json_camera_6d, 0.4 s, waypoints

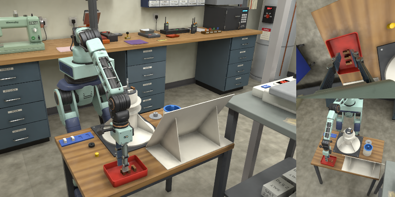R -108 277 1081, 1 94 35, -49 -30 82, 40. Base. Camera 737, 1 -92 -40
{"arm": {"position": [-0.108, 0.277, 1.081], "rotation": [-0.872, 0.175, -0.457, -0.490, -0.300, 0.819], "gripper": 0.040}, "base": [0.000, 0.000, 0.000]}

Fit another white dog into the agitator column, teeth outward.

{"arm": {"position": [-0.142, 0.246, 1.101], "rotation": [-0.870, 0.176, -0.460, -0.493, -0.307, 0.814], "gripper": 0.040}, "base": [0.000, 0.000, 0.000]}
